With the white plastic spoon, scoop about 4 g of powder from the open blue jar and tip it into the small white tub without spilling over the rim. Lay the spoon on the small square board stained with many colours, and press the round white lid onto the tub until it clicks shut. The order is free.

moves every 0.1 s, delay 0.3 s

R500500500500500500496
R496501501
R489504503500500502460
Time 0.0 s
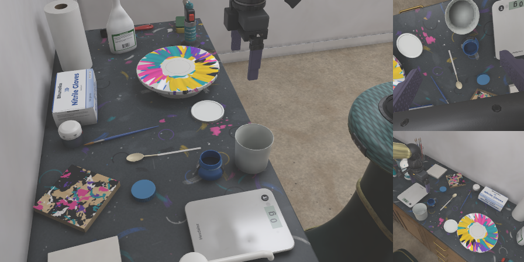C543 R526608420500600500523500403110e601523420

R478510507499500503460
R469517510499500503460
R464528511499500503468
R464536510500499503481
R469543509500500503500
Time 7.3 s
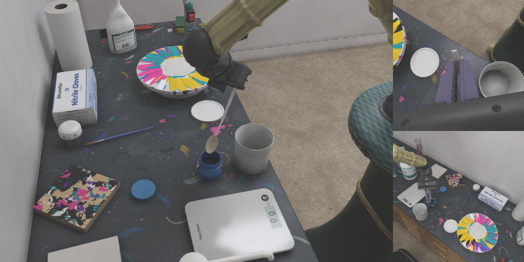C543 R523631432538571560585499447006e564547403

R487493479518500488500
R490502483514500491500
R492510488511499493500
R496515494507500496500
R498517498504500498500
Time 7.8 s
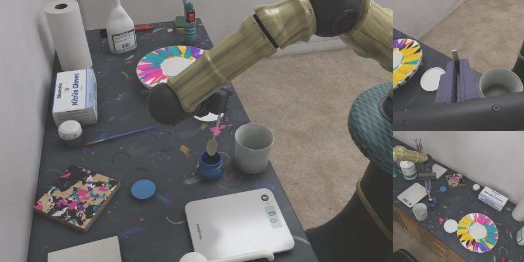C543 R516626420550535579585499447006e552568388

R500517500
R501516501
R502514503498500501500
R504511506496500502500
R506509510492500505500
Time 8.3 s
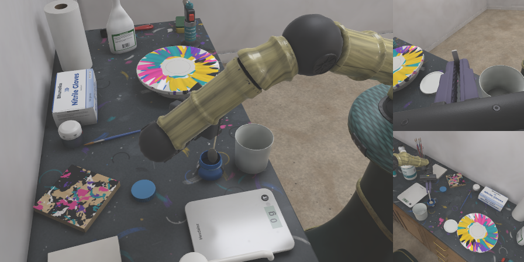C543 R515636418551525582585499447006e548578385

R509508513489500507500
R509508514487500508500
R509510512486500509500
R508511511487500508500
R507512510487500508500
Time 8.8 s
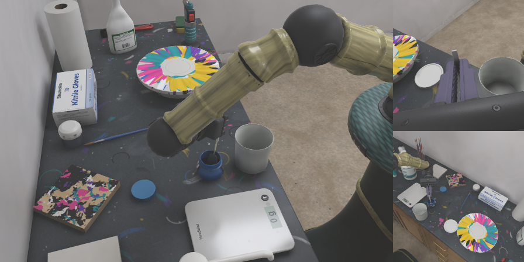C543 R518641423549539578585499447006e551569390

R505513509487500508500
R505513508487500508500
R505512507487501509500
R506510508487500509500
R507508511488500508500
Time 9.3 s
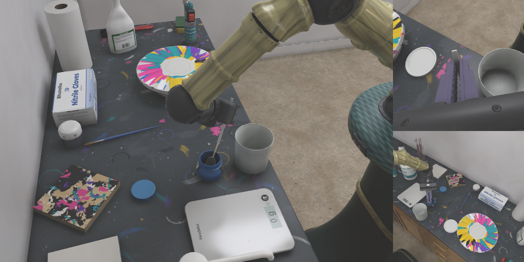C543 R522648429540566563585499448006e556556400

R509506513488500508500
R510506514488500507500
R510506514488500507500
R509508514488500508500
R508509512487500508500
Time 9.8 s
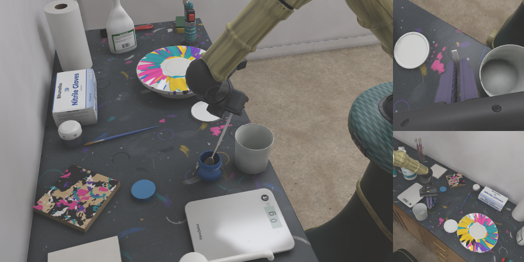C543 R525652434530583548585500447006e563546411

R506510510487500508500
R505509509487500508500
R505503508487500508500
R506494508489499507500
R508481510492495505500
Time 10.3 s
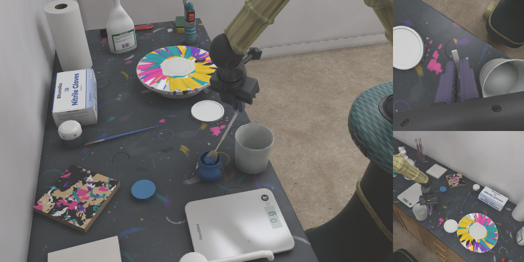C543 R529657441516596524585499448006e569540424

R512471513496492502500
R521468518499490500500
R526472522501488500500
R529482523501487499500
R527493521501487499500
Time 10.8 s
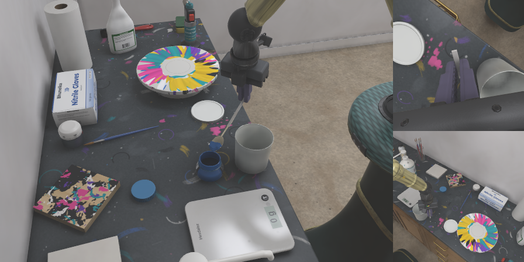C543 R534649447507599513589499455006e584531433

R518501515501490499500
R510505509501494499500
R505504504
hold
hold
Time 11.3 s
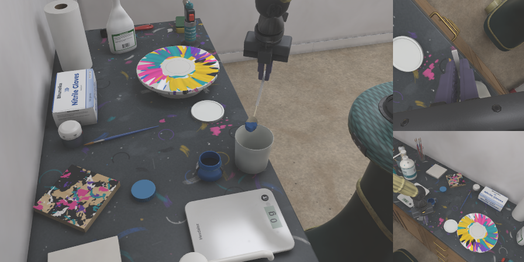C543 R546643457505599516597499476006e594527435

hold
hold
R499497498503500500500
R498492496508499499500
R496486493514498497500
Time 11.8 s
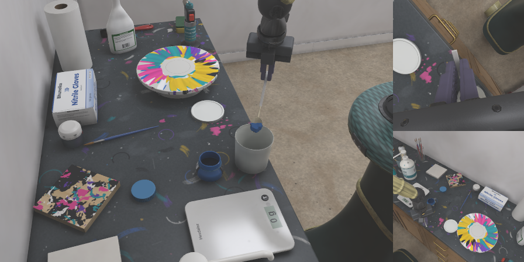C543 R547644458505598517597499476006e594527435

R494481490519498495500
R493479487523498494500
R493478484525497495500
R492479481525497495500
R492481479525497495500
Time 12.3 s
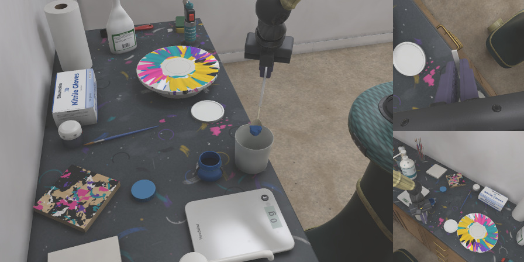C543 R545637454509592539598499478006e593526425

R492482476525497495500
R493483474525497495500
R494484471525497496500
R494486470525497496500
R494488468525498496500
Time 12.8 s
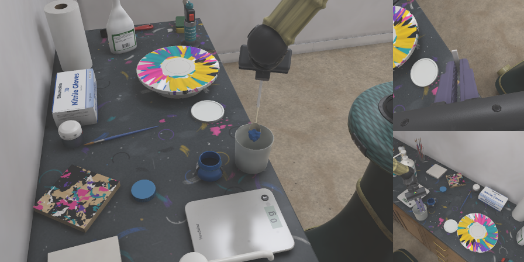C543 R541626442512563577599500484006e583532409

R494491467525498496500
R495495467526497496500
R497498467526498496500
R497501466525498497500e487541450
R497503466525498497500e496545444
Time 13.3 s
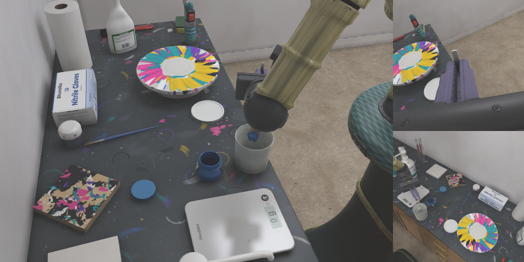C543 R538620425510521597599501490006e572546389

R499506467524497497500e503547444
R500507470522497498500e507546450
R500505478517498499500e507537464
R500504486511499499500e505525478
R500502494e503512490
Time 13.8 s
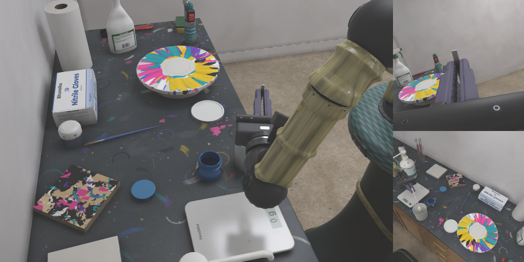C543 R537621407505475597600500495006e570569361

R500500499501500500500
hold
hold
R500500500
hold
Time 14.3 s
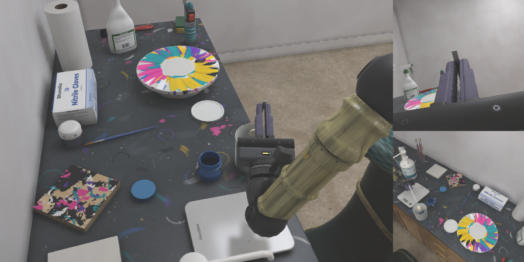C543 R537623402503462592600500496006e572576355

hold
hold
R498493503497500502500e505493499
R496486507493501504500e512484500
R494480512487503508500e516475504
